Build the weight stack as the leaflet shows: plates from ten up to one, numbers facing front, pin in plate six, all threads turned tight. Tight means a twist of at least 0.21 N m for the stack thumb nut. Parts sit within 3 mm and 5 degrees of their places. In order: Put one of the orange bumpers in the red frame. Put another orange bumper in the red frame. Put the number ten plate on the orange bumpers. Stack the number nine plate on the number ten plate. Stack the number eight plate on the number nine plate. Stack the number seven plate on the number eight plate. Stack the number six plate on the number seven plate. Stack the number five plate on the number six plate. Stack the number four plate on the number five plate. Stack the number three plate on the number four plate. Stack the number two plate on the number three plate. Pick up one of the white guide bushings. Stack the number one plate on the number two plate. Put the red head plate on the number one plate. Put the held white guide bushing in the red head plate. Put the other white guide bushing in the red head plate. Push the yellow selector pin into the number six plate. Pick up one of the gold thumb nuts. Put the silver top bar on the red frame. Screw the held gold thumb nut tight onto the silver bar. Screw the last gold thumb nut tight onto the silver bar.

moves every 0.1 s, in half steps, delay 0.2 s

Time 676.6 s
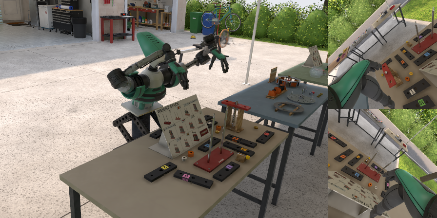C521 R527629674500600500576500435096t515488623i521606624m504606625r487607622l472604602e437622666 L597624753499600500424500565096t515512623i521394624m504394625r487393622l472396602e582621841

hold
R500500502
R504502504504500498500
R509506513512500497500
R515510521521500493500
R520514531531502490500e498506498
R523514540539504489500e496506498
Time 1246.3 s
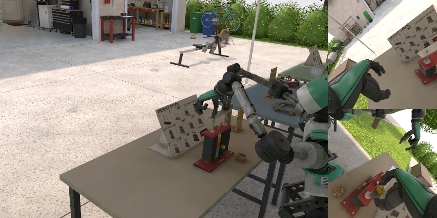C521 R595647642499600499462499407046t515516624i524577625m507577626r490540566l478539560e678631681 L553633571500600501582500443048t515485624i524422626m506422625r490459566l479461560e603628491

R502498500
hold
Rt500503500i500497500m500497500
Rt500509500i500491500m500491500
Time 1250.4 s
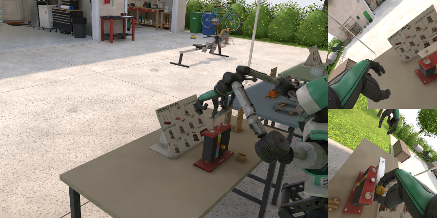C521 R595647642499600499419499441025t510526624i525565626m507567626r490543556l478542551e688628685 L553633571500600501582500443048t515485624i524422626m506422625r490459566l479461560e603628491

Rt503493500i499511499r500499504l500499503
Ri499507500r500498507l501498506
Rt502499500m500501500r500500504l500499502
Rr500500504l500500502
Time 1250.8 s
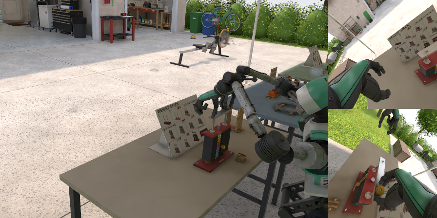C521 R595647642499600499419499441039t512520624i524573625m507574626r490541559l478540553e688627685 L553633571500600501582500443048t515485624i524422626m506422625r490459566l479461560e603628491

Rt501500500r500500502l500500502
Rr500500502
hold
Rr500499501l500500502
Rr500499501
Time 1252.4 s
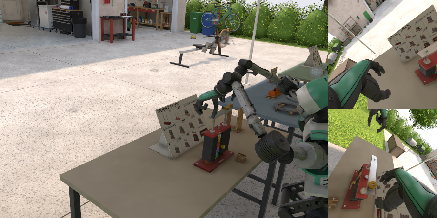C521 R596640651499600499411499455050t514515624i524580625m507579626r490540566l479539560e690625684 L553633571500600501582500443048t515485624i524422626m506422625r490459566l479461560e603628491

R509574575502538500500
R508584579502540500500
R510592585500542500500
R510594587500542500500e539530513
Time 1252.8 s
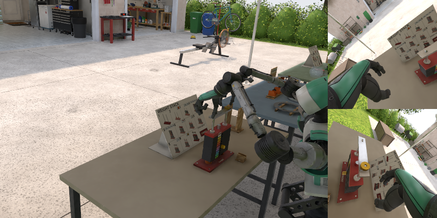C521 R598654667499600500402499480050t514515624i524580625m507579626r490540566l479539560e699630688 L553633571500600501582500443048t515485624i524422626m506422625r490459566l479461560e603628491

R510594589502544500500e533524508
R510592587502544500500
R510596587500544500500
R508594589500544500500
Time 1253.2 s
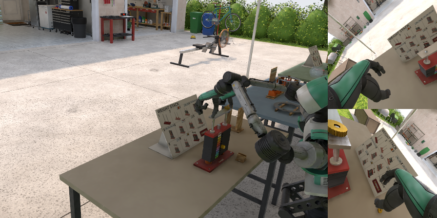C521 R599673685499600500401499511050t514515624i524580625m507579626r490540566l479539560e707636691 L554632571500600501582500443048t515485624i524422626m506422625r490459566l479461560e603628490

R510594589502544500500
R510594589502544500500
R510588583502540500500e490514501
R509580575500536500500
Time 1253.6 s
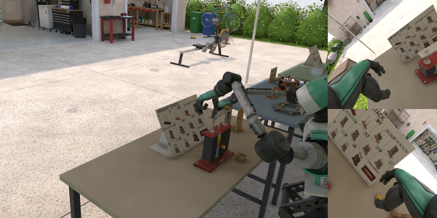C521 R601694705499600500410499544050t514515624i524580625m507579626r490540566l479539560e709644692 L553633571500600501582500443048t515485624i524422626m506422625r490459566l479461560e603628491

R506560559502530500500
R503542538502522500500
R503522520
R501508508500504500500
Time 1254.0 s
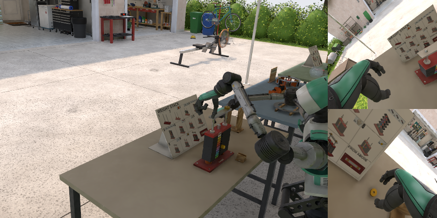C521 R603708717499600501422499562050t514515624i524580625m507579626r490540566l479539560e707646692 L553633571500600501582500443048t515485624i524422626m506422625r490459566l479461560e603628491

hold
hold
hold
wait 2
R500512500t501503500i500496500m500497500
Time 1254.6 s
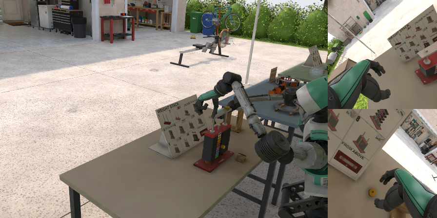C521 R603709718499600501423499563050t514515624i524580625m507579626r490540566l479539560e706646692 L553633571500600501582500443048t515485624i524422626m506422625r490459566l479461560e603628491

R498528498t501507500i499497500m500497499r500500499l500500499
R496548498t500503500i500498500m500498500r500500499l500501500
R496558498t500505500i500498500m500497500
R498554498t500499500i500499500m500499500r500500501
R500538500
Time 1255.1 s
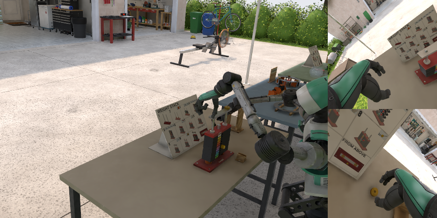C521 R602716718499600501423499563043t515519624i524577625m507577625r490540566l479539559e704649692 L553633571500600501582500443048t515485624i524422626m506422625r490459566l479461560e603628491

R500518500l500499500
hold
R500500498
hold
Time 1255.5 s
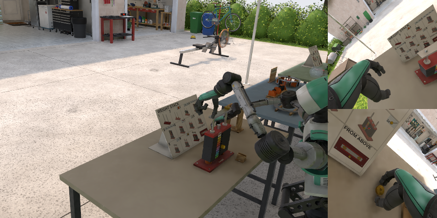C521 R602722718499600500423499563042t515519624i524576625m507576625r490540566l479539560e703650692 L553633571500600501582500443048t515485624i524422626m506422625r490459566l479461560e603628491

Rt500502500i500497500m500498500
Rt500508500i500492500m500492500
Rt500511500i500488500m500488500
Rt500511500i500488500m500488500
Rt500510500i500495500m500493500
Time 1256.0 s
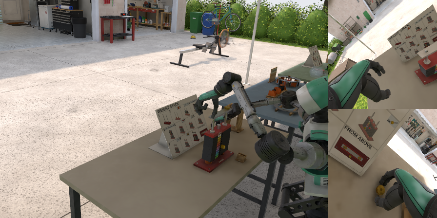C521 R602723718499600501423499563038t515520624i524573625m507573625r490540566l478539560e703650692 L553633571500600501582500443048t515485624i524422626m506422625r490459566l479461560e603628491

Rt500501499i500499499m500500499
Rt501507498i499497499m499499499r500500498l500501499
Rt501511496i499494498m499495497r500500497l501500497
Rt501512497l501501497
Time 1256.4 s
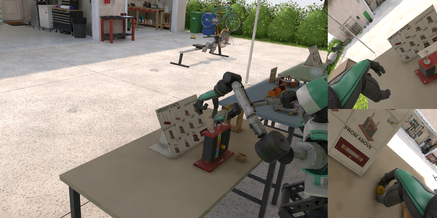C521 R602722718499600501423499563024t515526625i524566626m507566626r490540566l478539560e703650692 L553633571500600501582500443048t515485624i524422626m506422625r490459566l479461560e603628491

Rt501513497i499492498m500493498r500500497
Rt501512497r500500497l501501497
Rr500500497
Rr500500497
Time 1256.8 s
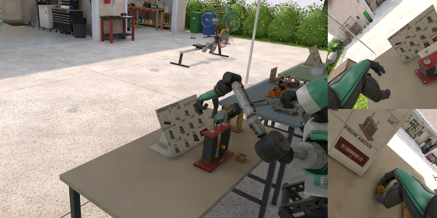C521 R602723718499600501423499563023t515527624i524566625m506565625r490540563l479540557e703650692 L553633571500600501582500443048t515485624i524422626m506422625r490459566l479461560e603628491

R500496500r500500497l500500498 L500500498
R500482500 L497502484500498500500
R498462496500498500500r500501497l500500498e504482500 L491506463500494500500
R495430484500494500500 L483510433500488500500
